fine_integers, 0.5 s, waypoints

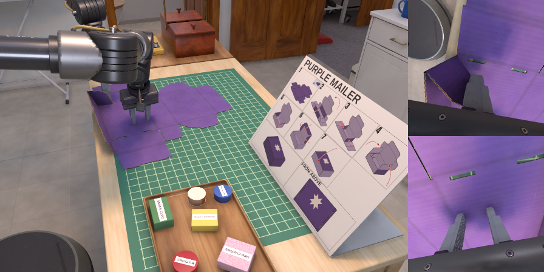R 558 -79 17, 3 26 -97, -99 11 0, 36. L 498 71 45, -1 -13 -99, 99 -11 0, 0. Base. Camera 259 -1010 624, 41 70 -58, 86 -50 0
55824,-7900,1679,-19603,21808,2588,3580,49831,7093,4455,22783,20328,-1452,0,0,0,0

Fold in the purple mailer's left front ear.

55751,-7865,468,-19670,21796,2642,3603,47188,4475,3035,22662,20362,-1607,45,23,0,0
